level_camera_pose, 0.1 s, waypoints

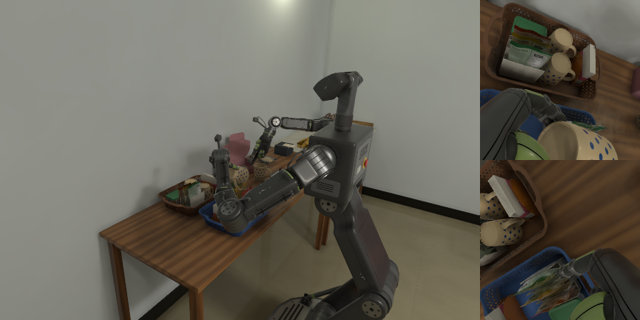R 79 568 1538, -44 37 -82, -18 86 48, 94, tips 15 -9 124, 23 98 127, 6 103 125, -10 40 66, -21 39 59. L -34 566 1323, 60 46 65, 78 -52 -35, 60, tips 15 -10 124, 24 -84 125, 6 -86 125, -10 -42 56, -22 -41 51. Base. Camera 830, 1 36 93, 100 -2 0
R520642634456537418482586548094t500500500i500500500m500500500r500500500l500500500 L492642581560546565578448465060t500500500i500500500m500500500r500500500l500500500 B500500500

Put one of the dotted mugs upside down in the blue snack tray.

R528644642468566432480566573094i500504499 L498644576551573546585464462045t501479497i499512499m500512498l501501501
